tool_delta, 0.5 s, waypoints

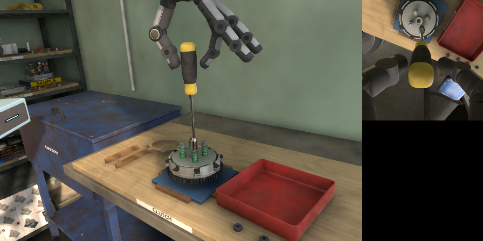R 12 62 564, 0 100 0, 94 0 -35, 41, tips 0 -33 176, 30 124 157, 0 31 178, -30 116 165. Camera 371, -2 32 95, 100 7 0

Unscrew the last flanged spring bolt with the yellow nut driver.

R499500501500500600501t500499500i500500500m500500500r500506495
